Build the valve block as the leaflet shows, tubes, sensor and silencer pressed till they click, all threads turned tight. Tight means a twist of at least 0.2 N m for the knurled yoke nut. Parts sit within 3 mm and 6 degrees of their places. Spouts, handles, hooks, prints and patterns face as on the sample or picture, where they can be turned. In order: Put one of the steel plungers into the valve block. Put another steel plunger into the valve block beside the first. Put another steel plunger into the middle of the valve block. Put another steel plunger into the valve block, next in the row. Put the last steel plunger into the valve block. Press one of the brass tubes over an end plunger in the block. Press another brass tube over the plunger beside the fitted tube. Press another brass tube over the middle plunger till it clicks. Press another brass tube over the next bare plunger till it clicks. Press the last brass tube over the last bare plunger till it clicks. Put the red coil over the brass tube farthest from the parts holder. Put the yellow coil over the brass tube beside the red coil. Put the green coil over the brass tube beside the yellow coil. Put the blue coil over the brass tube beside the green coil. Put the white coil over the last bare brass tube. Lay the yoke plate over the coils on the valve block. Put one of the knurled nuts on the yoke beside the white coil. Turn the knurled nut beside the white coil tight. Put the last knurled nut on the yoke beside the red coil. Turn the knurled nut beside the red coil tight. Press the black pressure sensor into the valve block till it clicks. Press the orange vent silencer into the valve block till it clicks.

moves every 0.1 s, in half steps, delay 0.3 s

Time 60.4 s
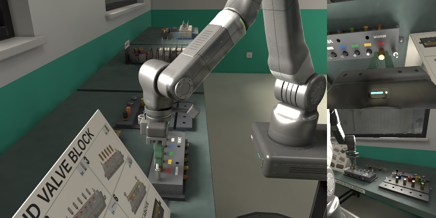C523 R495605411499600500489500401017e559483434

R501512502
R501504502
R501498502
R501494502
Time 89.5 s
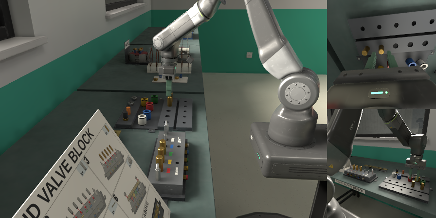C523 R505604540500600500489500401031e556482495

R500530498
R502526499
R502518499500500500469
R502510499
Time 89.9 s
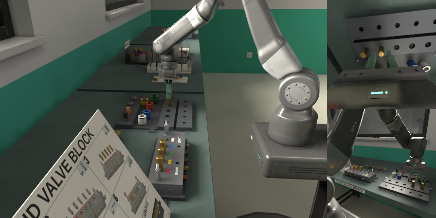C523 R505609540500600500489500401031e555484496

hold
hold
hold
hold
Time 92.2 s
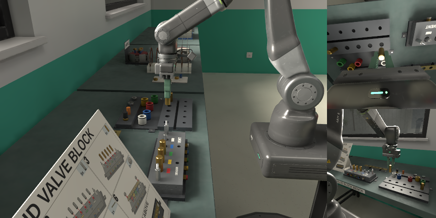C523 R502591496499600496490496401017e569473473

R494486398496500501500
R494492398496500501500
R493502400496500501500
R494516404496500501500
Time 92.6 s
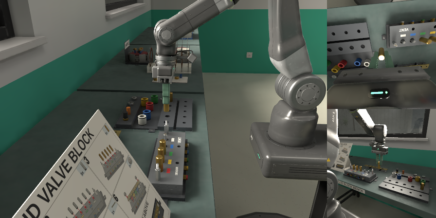C523 R501588474500600494490494401017e572471465

R495530419496500501500
R497540436
R499536463
R499526485
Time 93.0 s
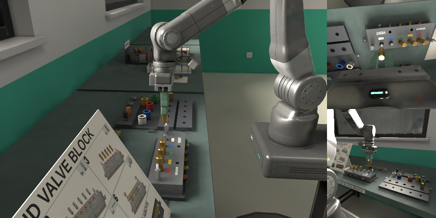C523 R499589452499600492490492401017e572472458

R502514499
hold
hold
hold
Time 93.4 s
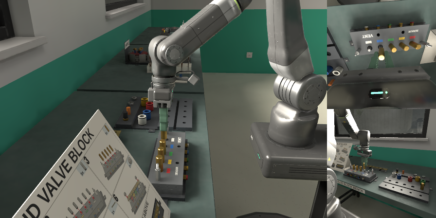C523 R498597442499600491490491401017e567475453

hold
hold
R501498504
hold
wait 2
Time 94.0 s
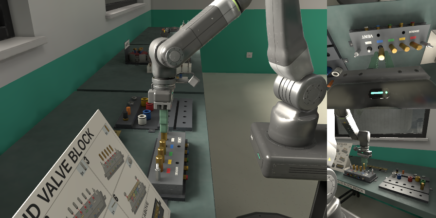C523 R499597442499600491490490401017e566475453

R500508500
R500520500
R502524500
R502520500
R502512500
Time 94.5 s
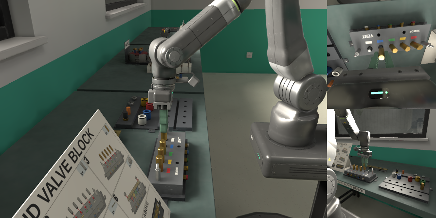C523 R498598442499600491490490401017e566475453

R502508500
R503504503
R503504505
R501504502504500501500
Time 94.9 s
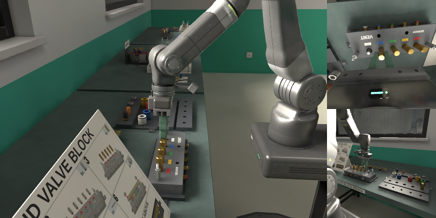C523 R498603442499600491490491401017e563477452

R500504500508500500500
R500502500
hold
hold
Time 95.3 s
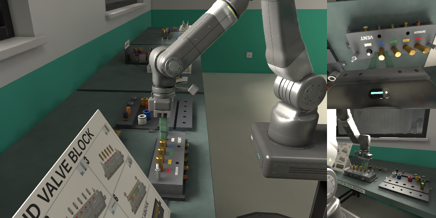C523 R498604442499600491490491401017e562477452

R502500500506500499500
R500504498513500499500
R500510498510500500500
R502514500
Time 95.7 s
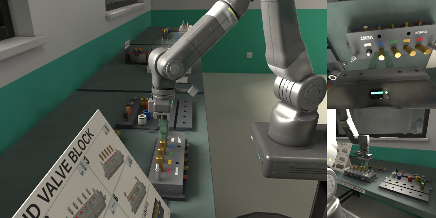C523 R498604442499600494490494401017e561477451

R502522500
R501528502
hold
hold
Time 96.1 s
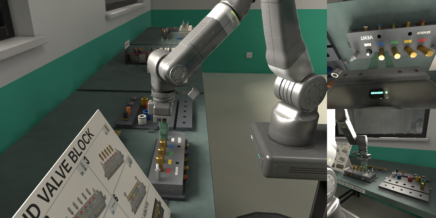C523 R498605442499600500490500401017e561478449

R501516502
R501504502
R501500502
R501496502
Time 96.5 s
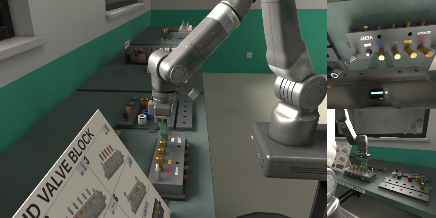C523 R498605442499600500490500401017e560478449

hold
R501494502
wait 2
R501494502500500498514
hold
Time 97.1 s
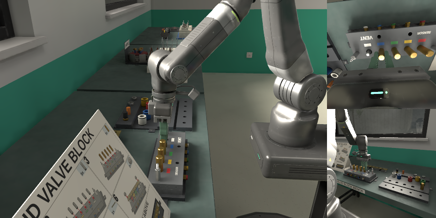C523 R498605442499600500490500401017e561478449

hold
hold
hold
hold
R502500500
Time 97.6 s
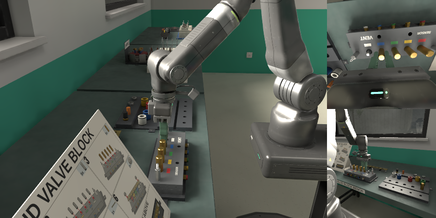C523 R498605442500600500490500401029e561478449

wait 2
R502488500
R502472500
R502448500
R502432507
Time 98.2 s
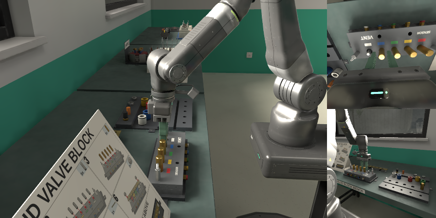C523 R498604442500600500490500401031e561478449

R505440540
R508464576
R508488596
R508504603
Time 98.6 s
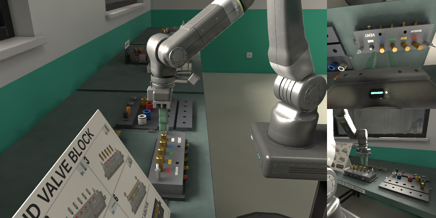C523 R498593443500600500490500401031e568475452

R508510603
R509510601
R509512601
R509512601
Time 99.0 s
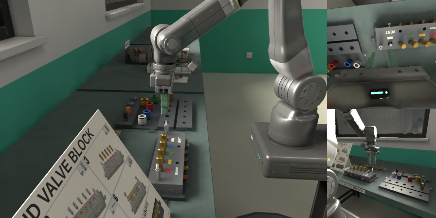C523 R500591464500600500490500401031e571472460

R510512603
R508512603
R509512601
R509512601
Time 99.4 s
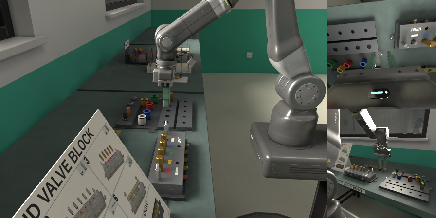C523 R502594487500600500490500401031e569473468

R509512601
R509512601
R509512601
R509510599
